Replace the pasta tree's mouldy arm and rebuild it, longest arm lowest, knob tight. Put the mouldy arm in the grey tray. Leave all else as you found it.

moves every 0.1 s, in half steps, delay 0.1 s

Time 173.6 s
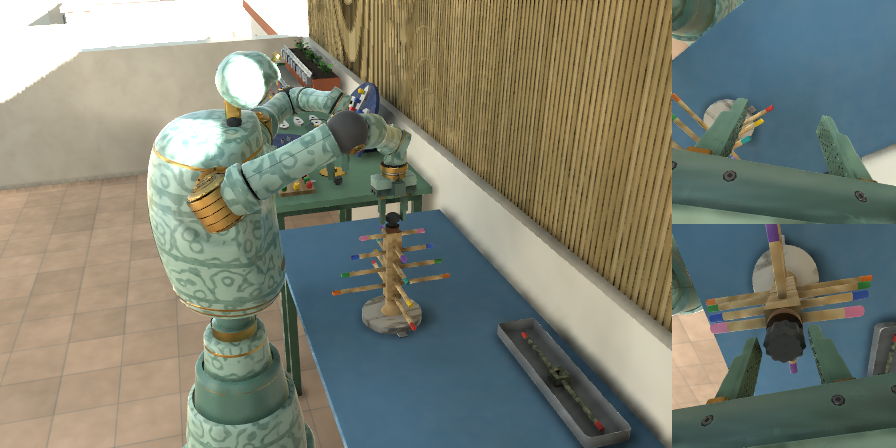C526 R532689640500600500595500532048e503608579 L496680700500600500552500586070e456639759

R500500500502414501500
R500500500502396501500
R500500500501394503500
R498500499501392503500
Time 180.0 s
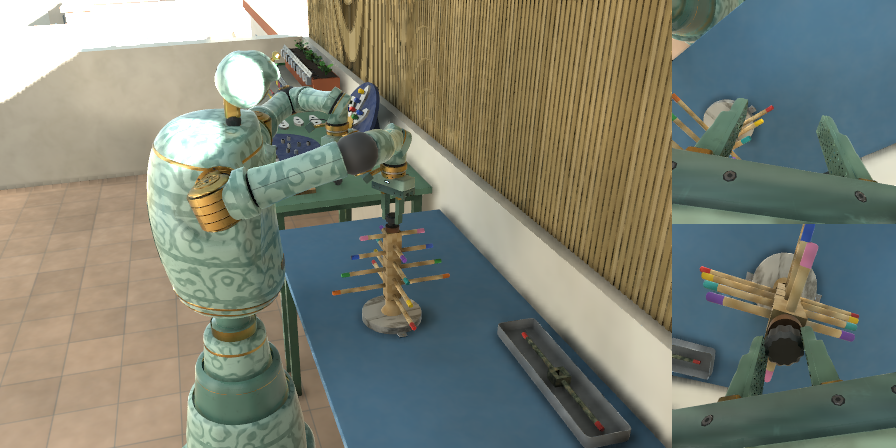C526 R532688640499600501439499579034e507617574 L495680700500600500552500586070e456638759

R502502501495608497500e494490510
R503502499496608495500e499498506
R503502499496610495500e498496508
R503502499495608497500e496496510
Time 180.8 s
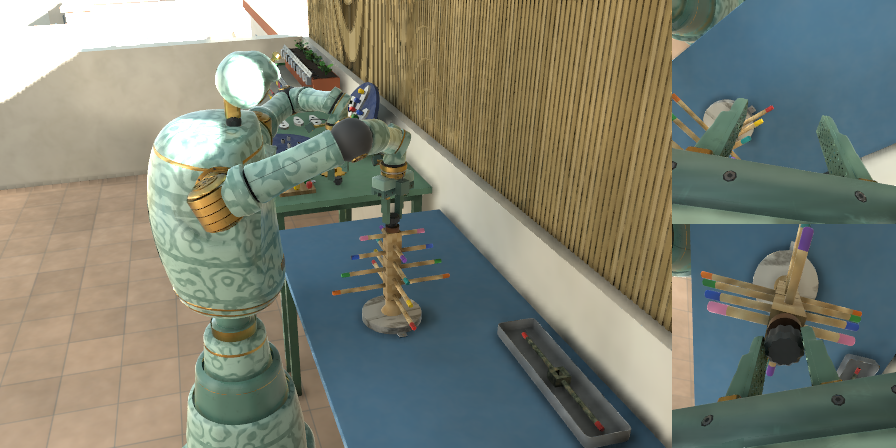C526 R532688641500600502582499558034e504610578 L495680700500600500552500586070e456639760

R500500496
hold
hold
R500500496497500501513
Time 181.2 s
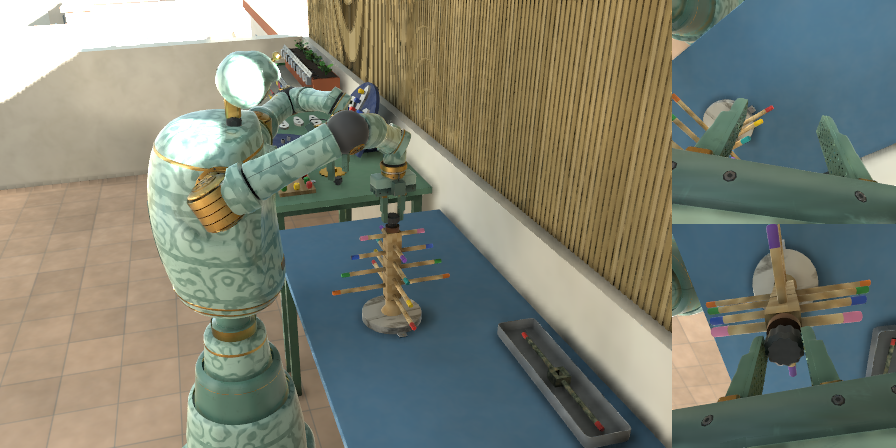C526 R532688641500600501594499533034e503608579 L495681700500600500552500586070e456639760

hold
hold
hold
R497500501498476499500
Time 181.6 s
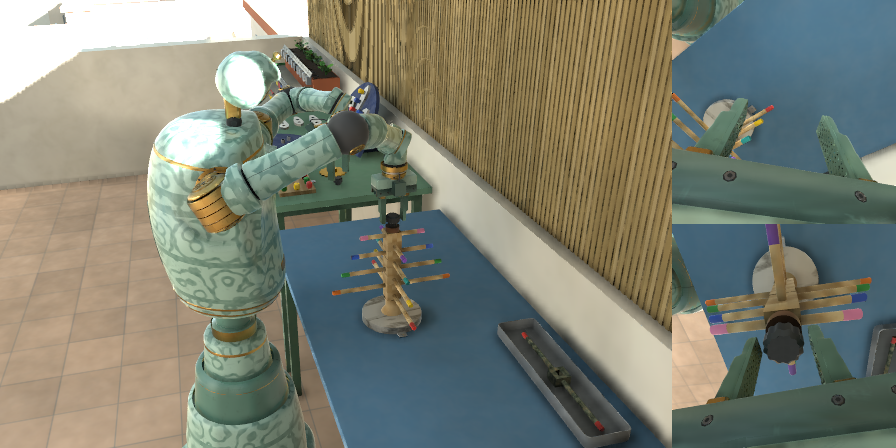C526 R532689641500600501594500533047e503608580 L496681700500600500552500586070e456639759

R498500499499434502500
R499500497501404503500
R501500498501394503500
R500500500502392501500
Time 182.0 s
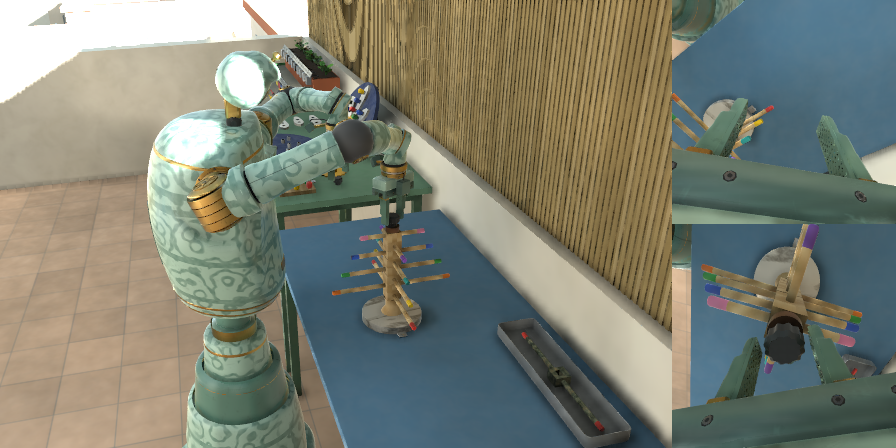C526 R532689640500600500565500576047e505612577 L496681700500600500552500586070e456639760

R497500501502392501500
R497500501501394503500
R500500500501394503500e509530496
R500500500501394503500
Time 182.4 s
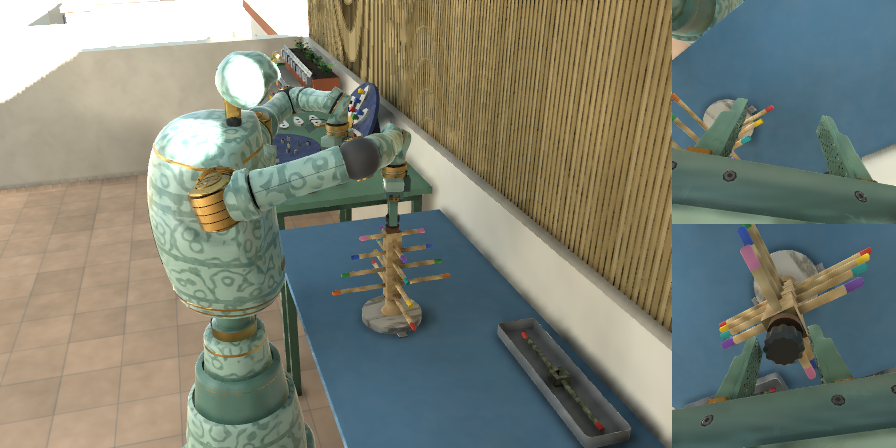C526 R532689641500600500490500600047e508621574 L496680700500600500552500586070e456639760

R498498499502392501500
R498500499502392501500
R500500500499392502500
R499500502499394502500
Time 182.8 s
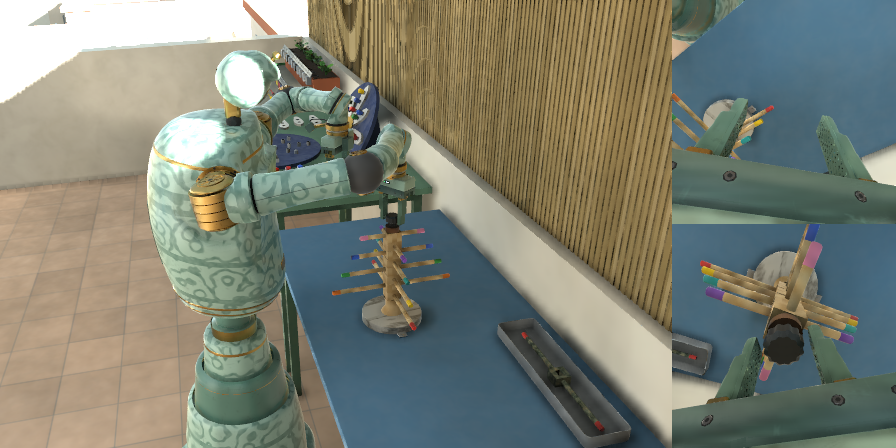C526 R532689640500600500421500562047e510628571 L496681700500600500552500586070e456638760

R499500502501392503500
R498500499501392503500
R498500499502392501500
R499500502502392501500
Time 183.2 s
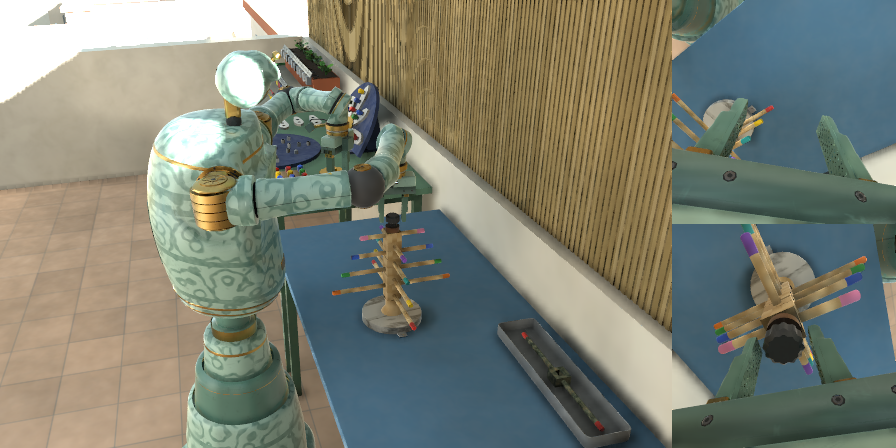C526 R532689640500600500401500486047e511636571 L496681700500600500552500586070e456638760

R500498500502392501500
R498498499499394502500
R498500499499392502500
R499500502502394501500
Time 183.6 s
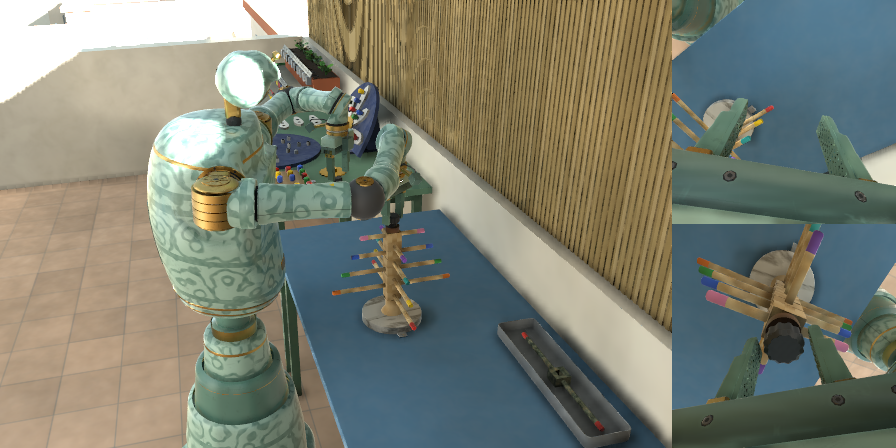C526 R532689640500600500442500419047e511643572 L496681700500600500552500586070e456638760

R499500502502392501500e495540509
R500498500500392500500
R500500500500392500500
R498500499499392502500
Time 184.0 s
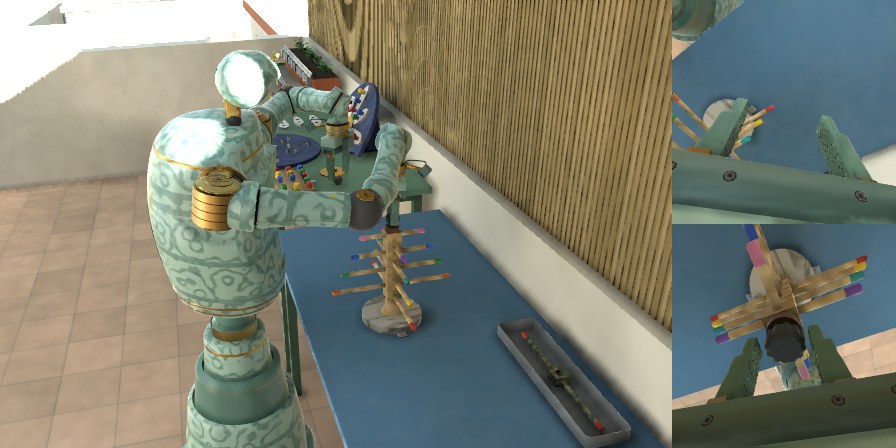C526 R532689640500600500519500402047e510651574 L496681700500600500552500586070e456638760

R498500499499392502500e496518507
R499500502501394503500e499504502
R499498502501394503500e501496498
R498498499500392500500e502496497
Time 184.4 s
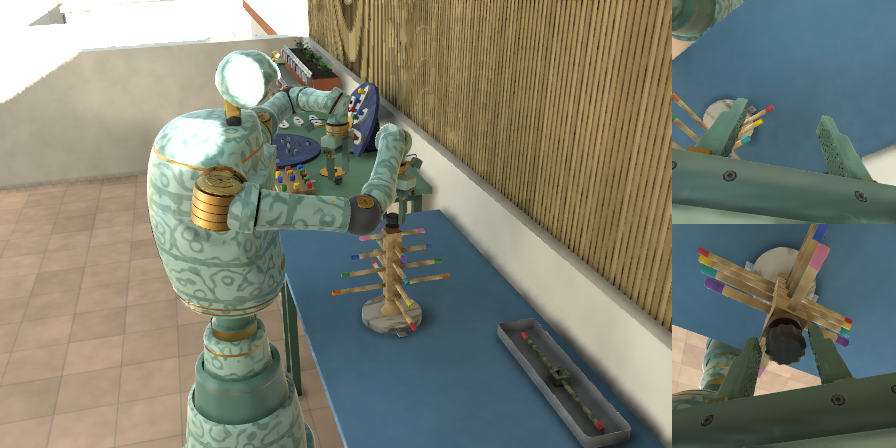C526 R532689640500600500584500446047e509655575 L496681700500600500552500586070e456638759

R499500497500392500500
R498500499501394503500
R499498502501394503500
R500498500500418500500
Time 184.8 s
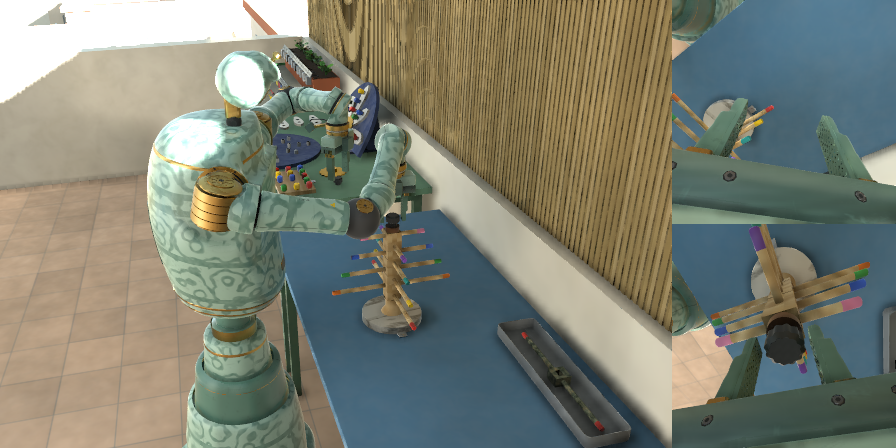C526 R532689640500600500597500523047e508657576 L496681700500600500552500586070e456638760

R500500500500458500500
hold
hold
R500498500498502499460
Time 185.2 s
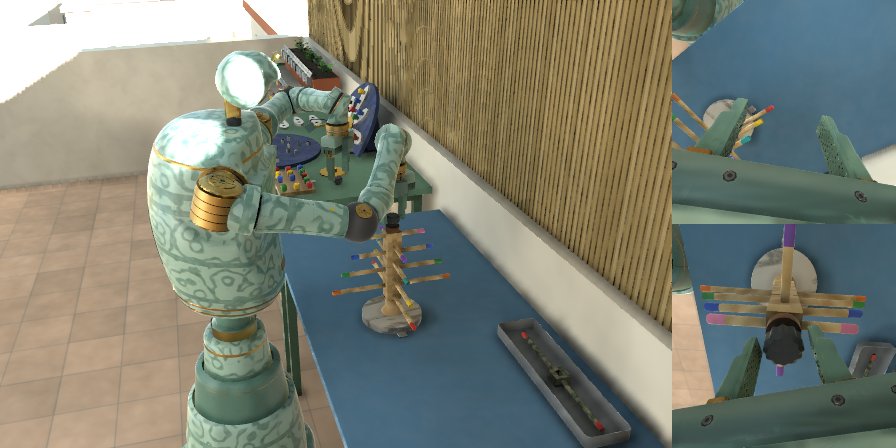C526 R532689640500600500587500550047e507660577 L496681700500600500552500586070e456638760

R498498499500502500460
R498500499500500500463
hold
R501500498500524500500
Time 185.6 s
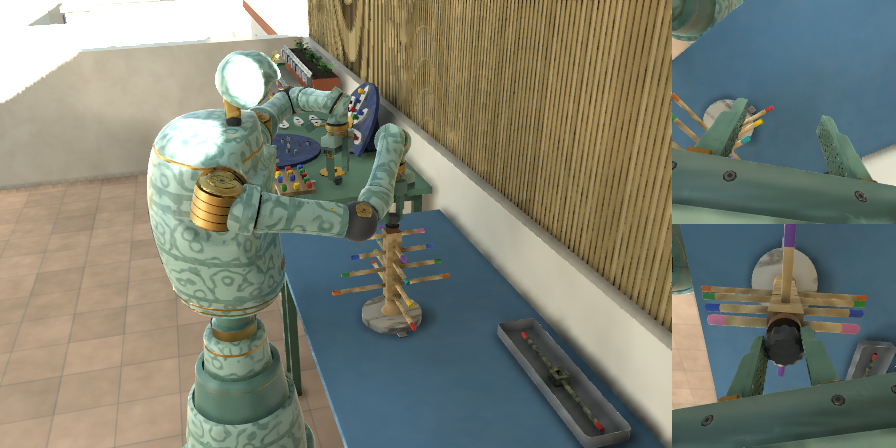C526 R532689640500600500587500550034e508659577 L495681700500600500552500586070e456638759

R501500498501568498500
R501500498499598497500
R499500497499608497500
R499500497499608497500e507470488
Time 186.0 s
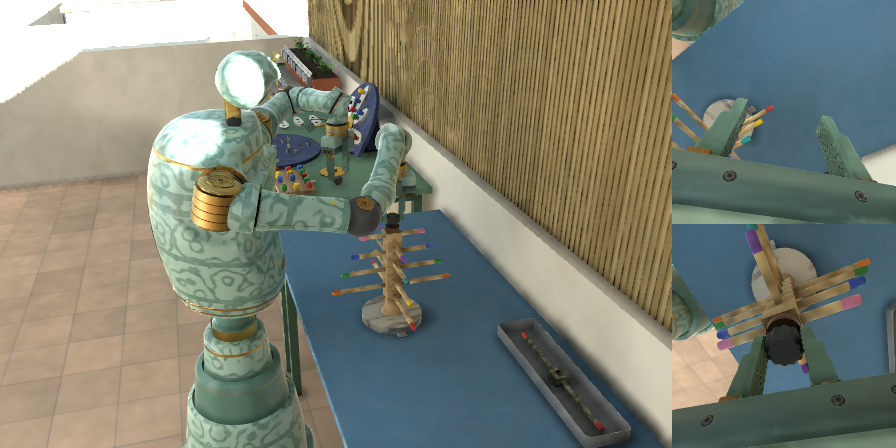C526 R532689640499600500600501500034e509655575 L496681700500600500552500586070e456638760

R498500496499610497500
R498500496498610496500
R495500497497608498500
R495500497497608498500
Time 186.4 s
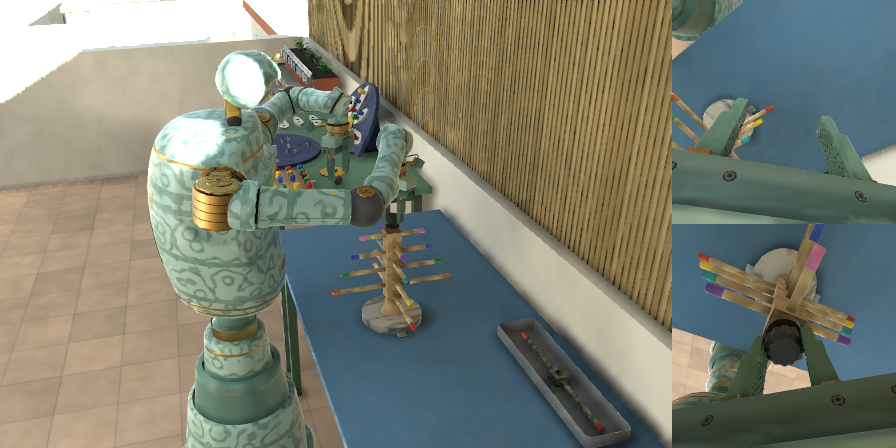C526 R533689640499600501568501427034e510648573 L496681700500600500552500586070e456638760

R495500497497608498500
R494500499497608498500
R494500499497610498500
R493500500496608500500
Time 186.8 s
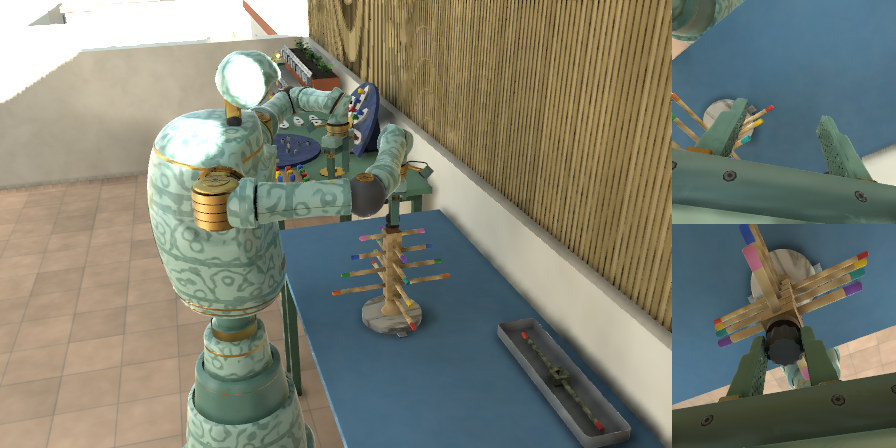C526 R533689640500600502495502400034e511641571 L496681700500600500552500586070e456638759

R493500500496608500500e499468506
R493500500496608500500
R494500501496610500500
R494500501496610500500
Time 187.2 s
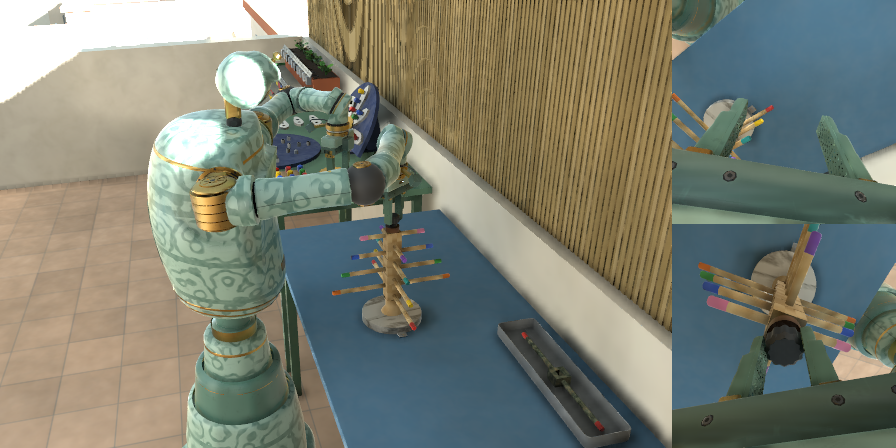C526 R533689640500600501424501435034e511634570 L496681699500600500552500586070e456639759

R496502502496610500500
R495502504498608499500
R498502503498608499500
R498502503498610499500
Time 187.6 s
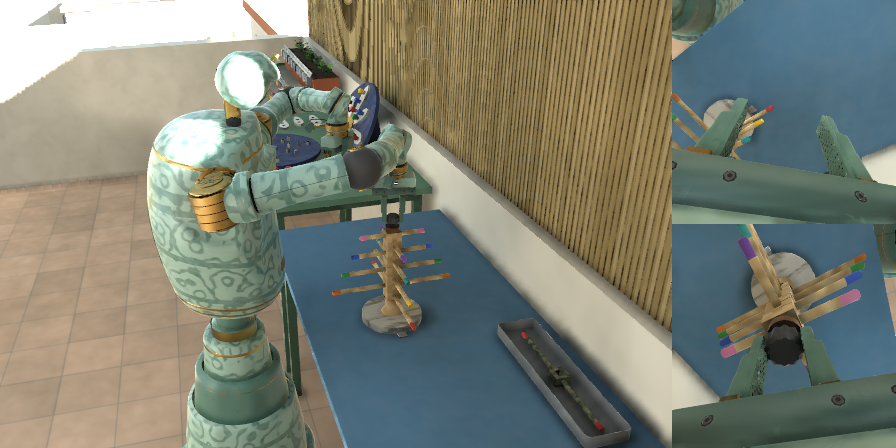C526 R532689640500600501400500510034e510625572 L495680699500600500552500586070e456639759

R498500503498610496500
R501500503498610496500
R501500503497610498500
R502500501495608497500
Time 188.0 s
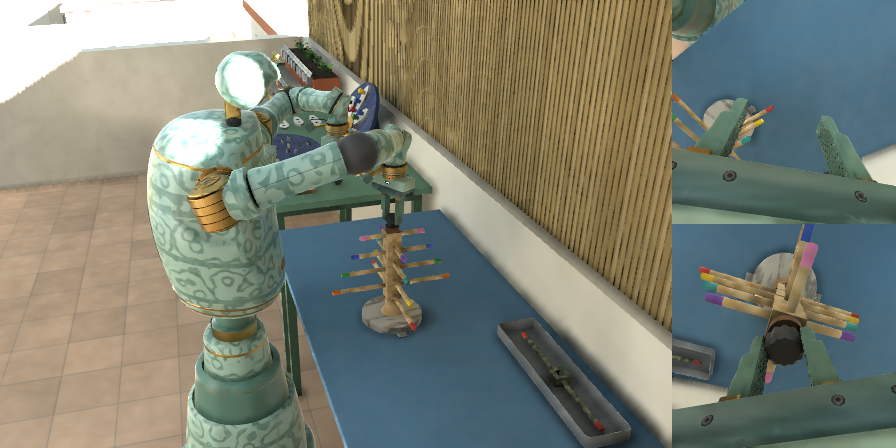C526 R532689640499600501438499579034e507618574 L495680700500600500552500586070e456639759

R502500501496610495500e492482516
R502500501496608495500e500500504
R503500499495610497500e499500506
R503500499495610497500e498498508
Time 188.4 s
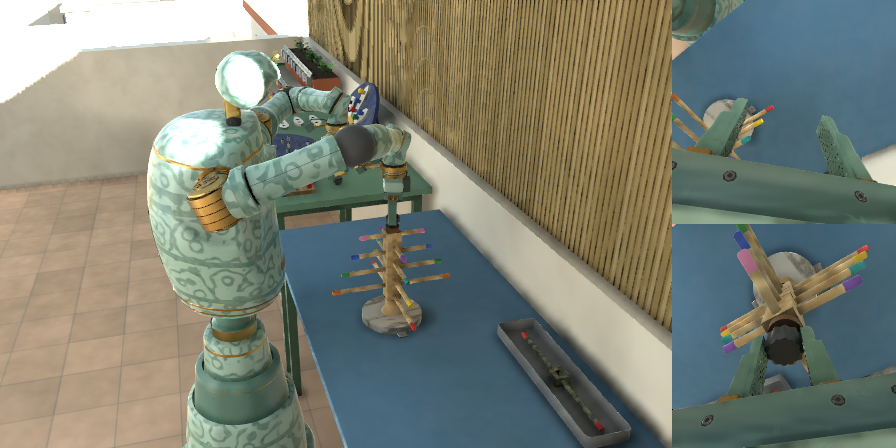C526 R532689641499600502515499599034e506614575 L495680700500600500552500586070e456638760

R504500498495608497500
R504500498495610497500
R502500497494610499500
R502500497494584499500
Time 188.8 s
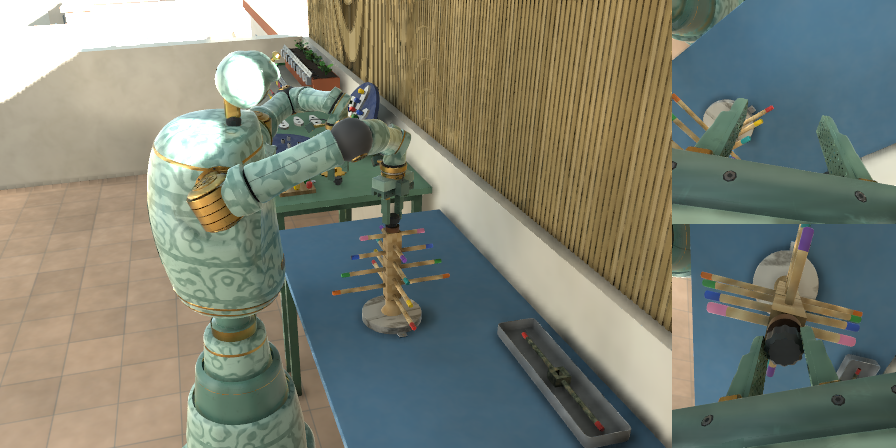C526 R532689641500600502582499558034e505611577 L495680700500600500552500586070e456638760

R500500496496542500500
hold
hold
R500500496497500501514
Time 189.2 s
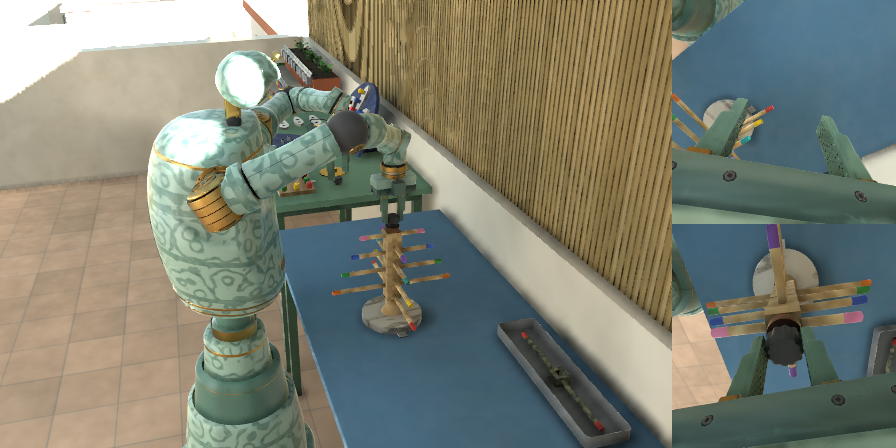C526 R532689641500600501595500532034e503608580 L496681700500600500552500586070e456638760

hold
hold
hold
R498500499498492499500
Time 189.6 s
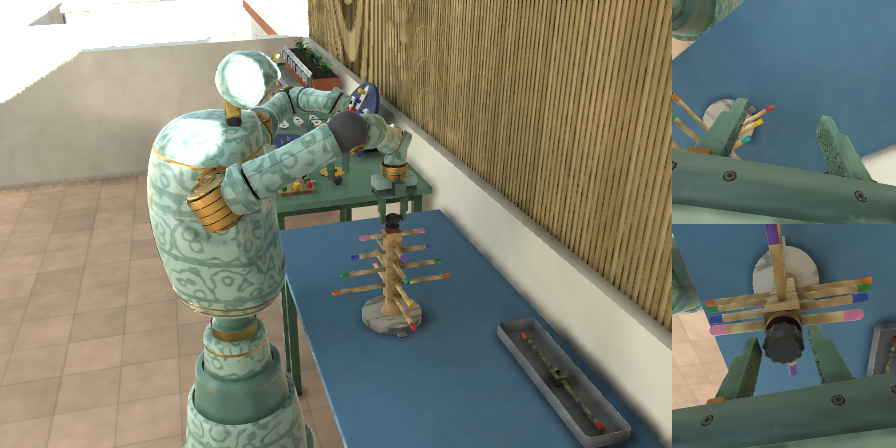C526 R532689641500600500595500532048e503608580 L496681700500600500552500586070e456638759

R498500499500456500500
R498500499502414501500
R498500499501396503500
R500500500501392503500
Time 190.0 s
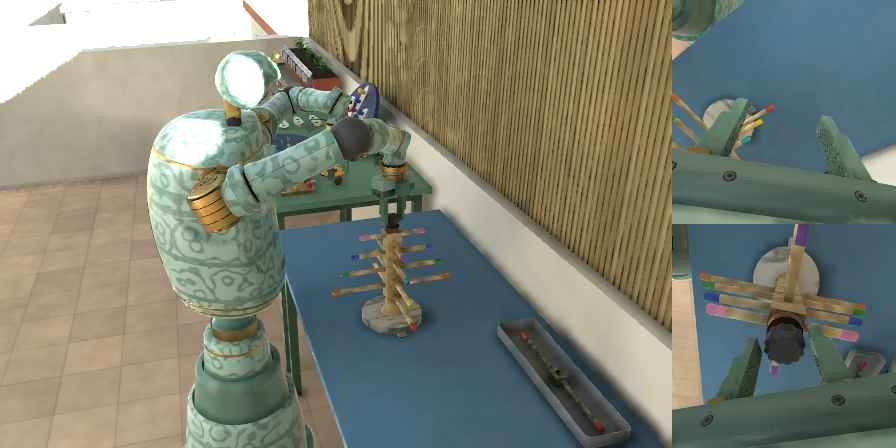C526 R532689641500600500572500569048e504611578 L496681700500600500552500586070e456638759

R500500500501394503500e512530484
R500500500501392503500
R498498499501394503500
R498500499502392501500
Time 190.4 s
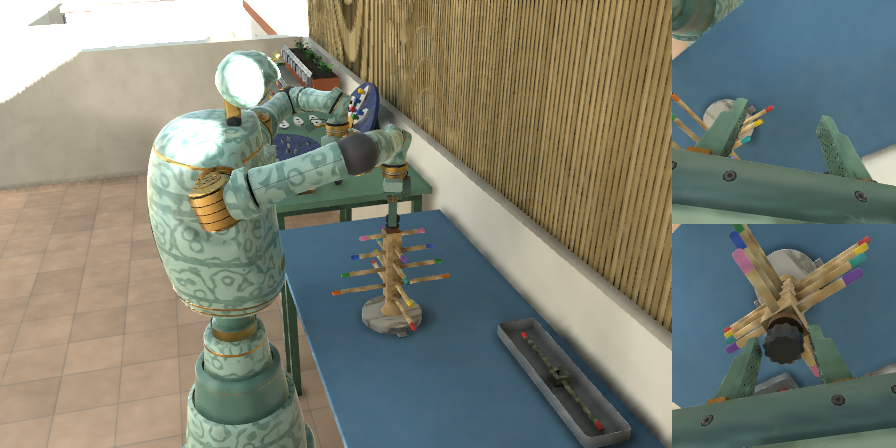C526 R532689641500600500500500600048e507618575 L496680700500600500552500586070e456638760

R499500502502392501500
R499500502501394503500
R497500501501392503500
R498500499501394503500
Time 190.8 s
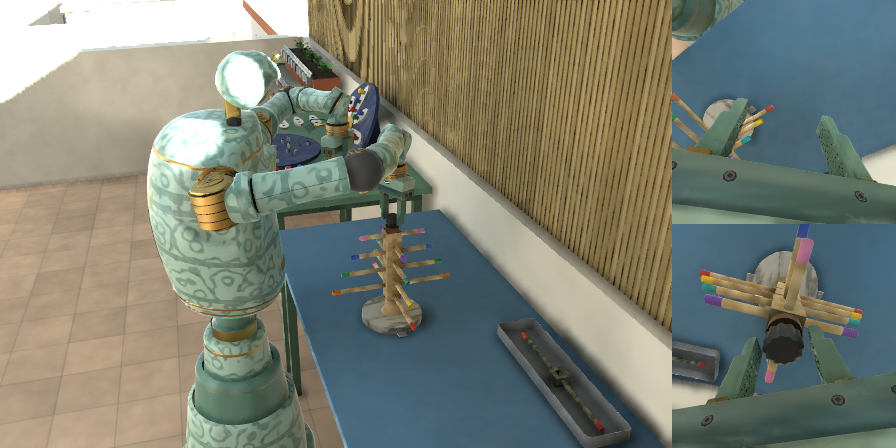C526 R532689641500600500428500569048e510627572 L496681700500600500552500586070e456638759

R500500500502394501500
R500500500502392501500
R498500499500392500500
R500498500499392502500
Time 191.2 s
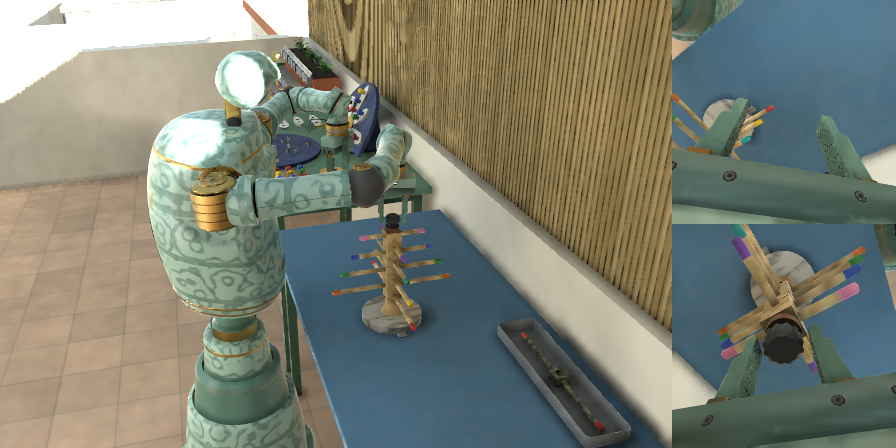C526 R532689640500600501400500496048e511635571 L496681700500600500552500586070e456638759

R500498500499392502500
R499500502502392501500
R497500501502392501500
R498500499499394502500
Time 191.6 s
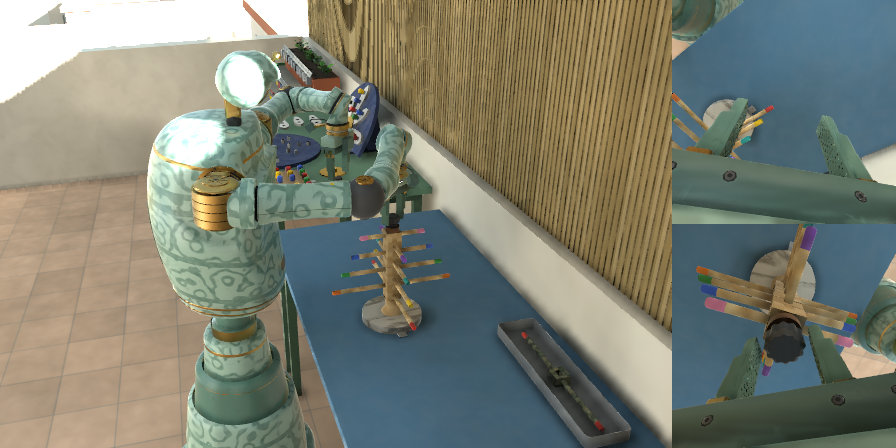C526 R532689640500600500434500425048e511642572 L496681700500600500552500586070e456638759

R500500500499392502500
R499498502502394501500
R499498502502392501500
R498500499500392500500e493538512
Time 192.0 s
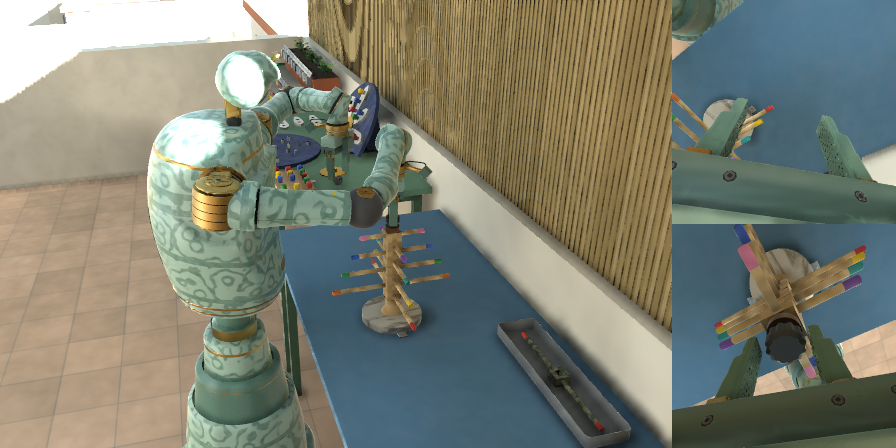C526 R532689640500600500509500400048e510649573 L496681700500600500552500586070e456638760

R498500499499392502500
R500500500499394502500e496514507
R500500500501394503500e501496498
R498498499501394503500e501496498
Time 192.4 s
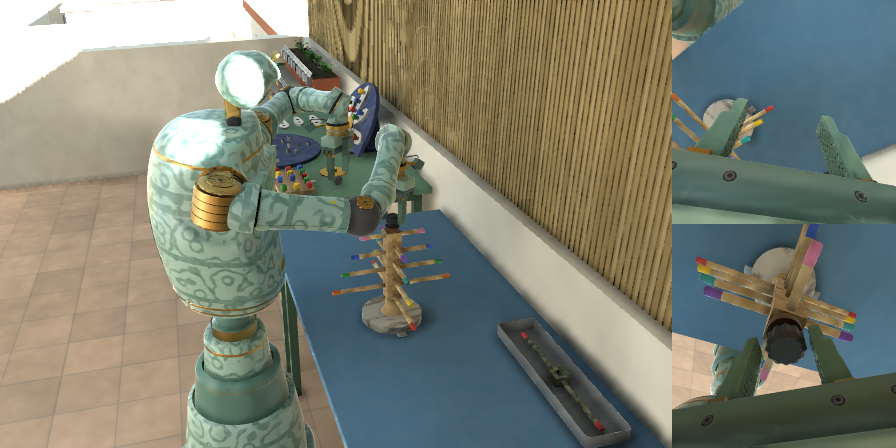C526 R532689640500600500579500438048e509655575 L496681700500600500552500586070e456638759

R498498499502394501500e501498498
R498500499502392501500
R500500500500392500500
R500500500499398502500
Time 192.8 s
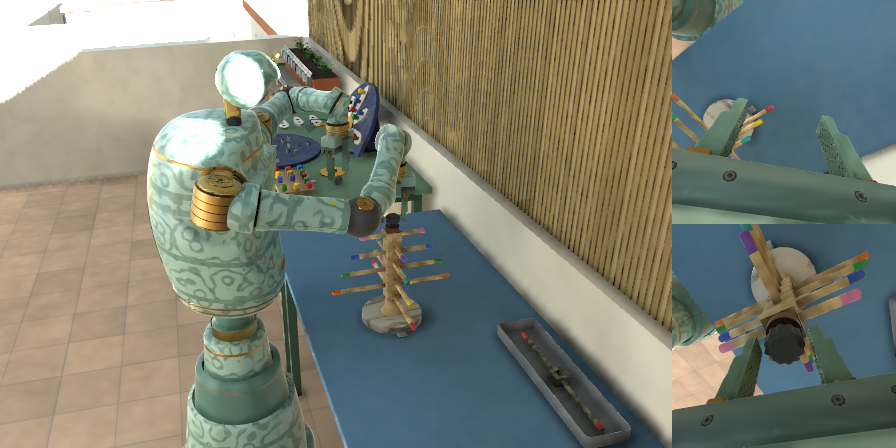C526 R532689640500600500599500513048e509656575 L496681700500600500552500586070e456638759

R500498500499438502500
R500498500500480500500
hold
R498500499500500500460
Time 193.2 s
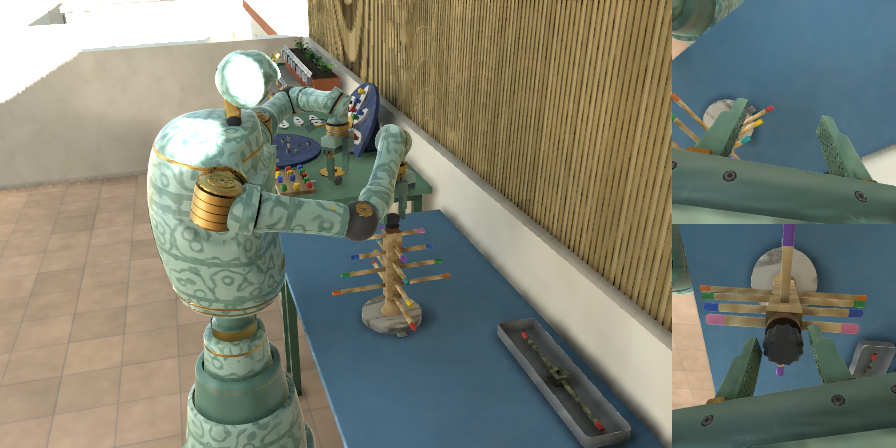C526 R532689640500600500587500550048e508659577 L496681700500600500552500586070e456638759

R498500499500500500460
R498500499500500500461
hold
R500500500500508500500
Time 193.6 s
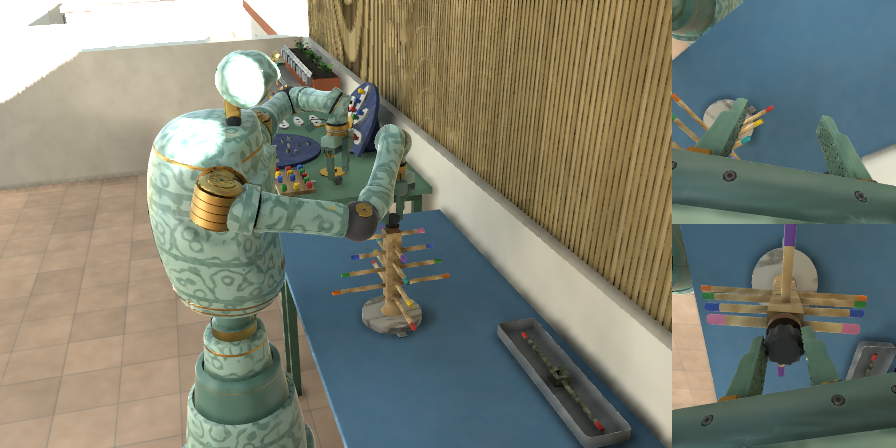C526 R532689640500600500587500550034e508659577 L496681700500600500552500586070e456638759

R500500500499546497500
R500500500499588497500
R500500500499606497500
R498500499499610497500e509468489
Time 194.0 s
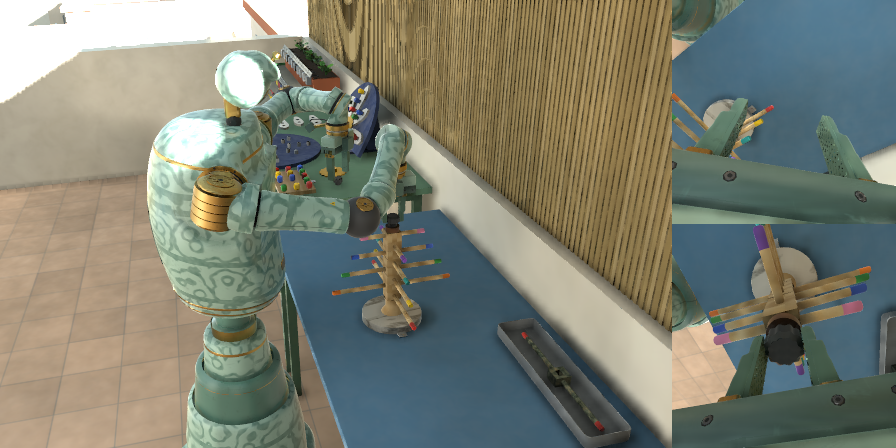C526 R532689640499600500600501508034e509656575 L496680700500600500552500586070e456638759

R498500499499610497500
R497500498498608496500
R497500498498608496500
R497500498497610498500
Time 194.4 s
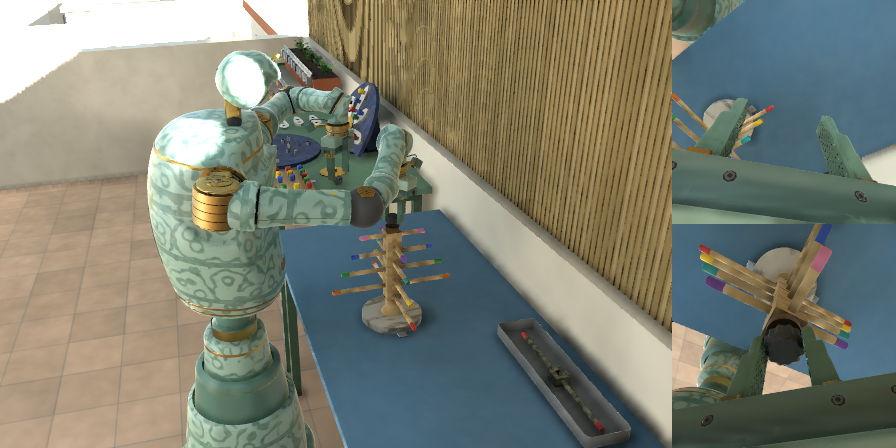C526 R533689640499600501574501433034e510649573 L496681700500600500552500586070e456638760

R497500498497610498500
R496500500497610498500e501468498
R496500500495608497500
R496500500495610497500
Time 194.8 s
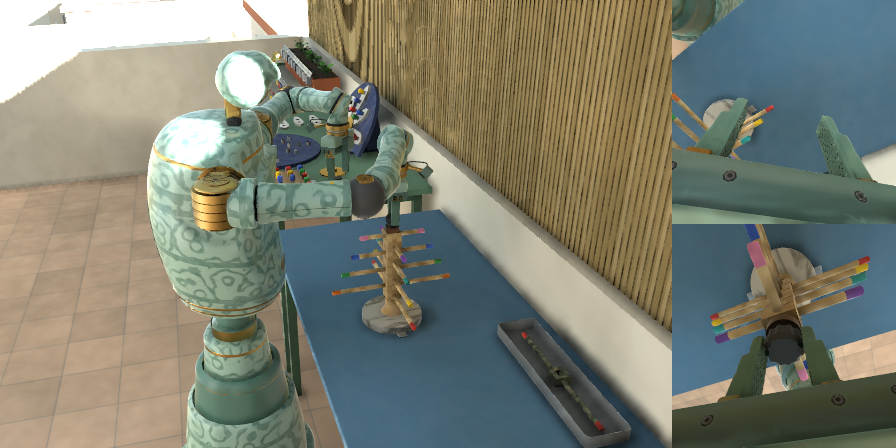C526 R533689640499600502500502400034e511641571 L496681700500600500552500586070e456638760

R496500500495608497500
R494500501496610500500
R494500501496610500500
R494500501496610500500
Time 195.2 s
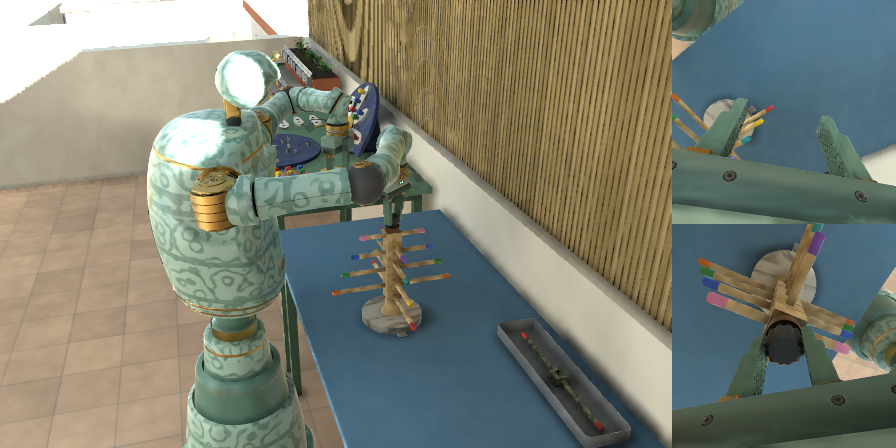C526 R533689640500600502427501432034e511633570 L496680699500600500552500586070e456638759

R496500502496608500500
R496500502497610501500
R496500502498610499500
R499500502497610498500
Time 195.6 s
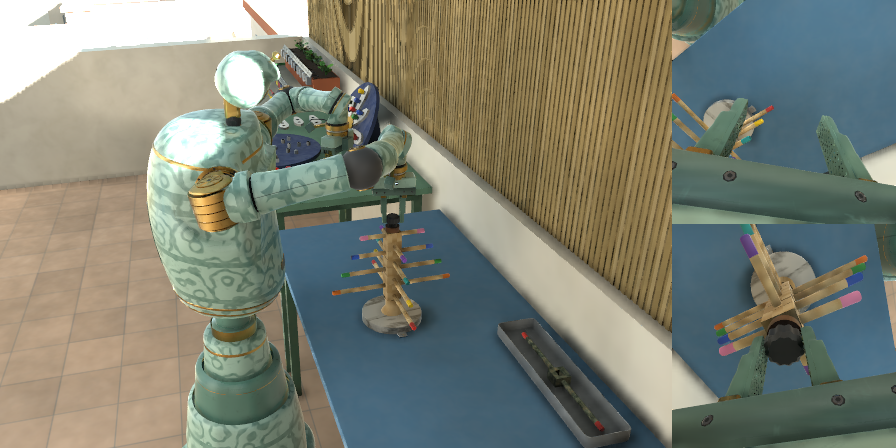C526 R532689640500600501400500507034e509625572 L495680699500600500552500586070e456638759

R499500502497610498500
R499500502497610498500
R499500502498610496500
R500500500498610496500e489472514
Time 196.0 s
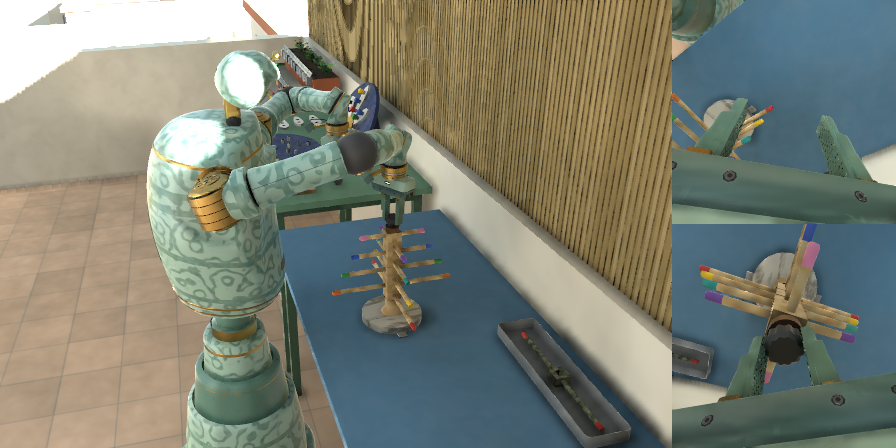C526 R532689640499600501437499578034e507618574 L495680700500600500552500586070e456638759

R502500501496610495500e493486515
R502500501495610497500e498498508
R503500499495608497500e498498511
R501500498495610497500e498496508
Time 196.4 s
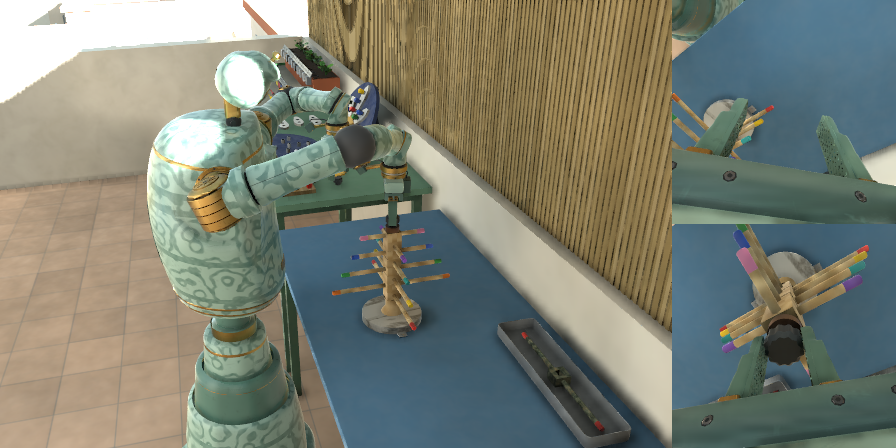C526 R532689641499600502515498599034e506615576 L495680700500600500552500586070e456638760

R501500498495608497500e498496508
R501500498495602497500
R498500499497568498500
hold
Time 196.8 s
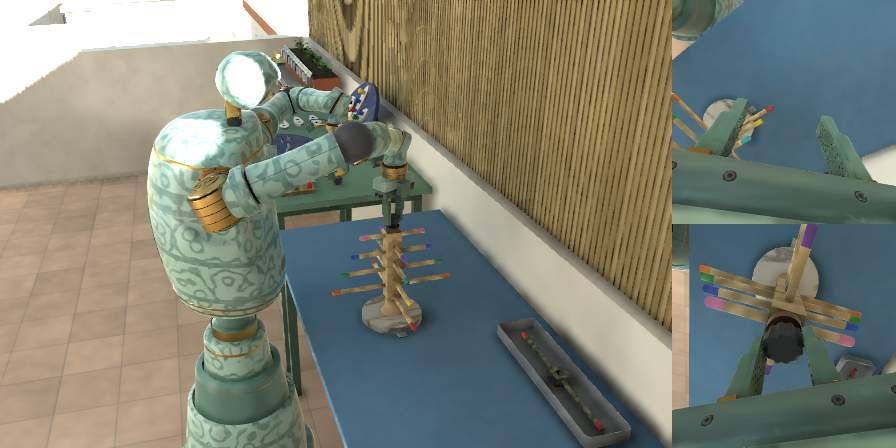C526 R533689640501600501577499564035e505613577 L496680700500600500552500586070e456639760

R497500501499508502500
hold
R498500499499504502521
hold
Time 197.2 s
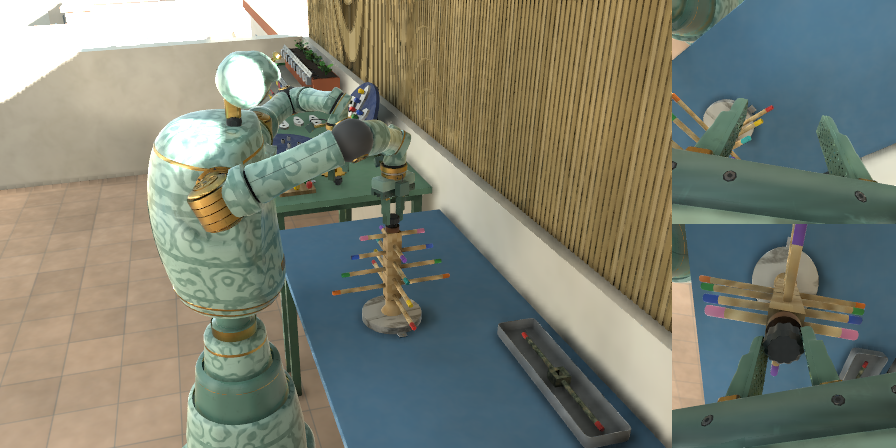C526 R532689641501600501580499560034e505612577 L496681700500600500552500586070e456638759

hold
hold
R500494500
R500470500
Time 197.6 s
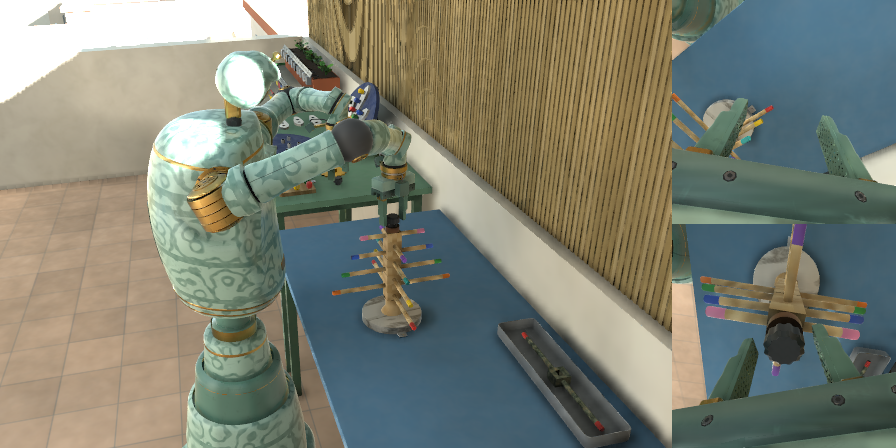C526 R532689641500600500581500558055e505612578 L496681700500600500552500586070e456639760

R498448496
R497448477
R497460456500498500504
R497480425
